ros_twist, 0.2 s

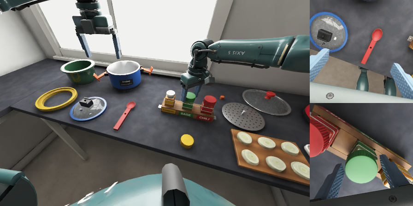R 542 -100 103, 0 0 -100, -58 81 0, 64. L 540 262 280, 0 1 -100, 0 -100 -1, 110. Base. Camera 112 10 440, 73 9 -67, 12 -99 0

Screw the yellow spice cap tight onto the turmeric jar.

right_twist: {linear: {x: -0.010, y: -0.001, z: 0.075}, angular: {x: 0.00, y: 0.00, z: 0.21}}
right_gripper: {position: 0.064}
left_twist: {linear: {x: 0.000, y: 0.000, z: 0.000}, angular: {x: 0.00, y: 0.00, z: 0.00}}
left_gripper: {position: 0.110}
cmd_vel: {linear: {x: 0.000, y: 0.000}, angular: {z: 0.00}}
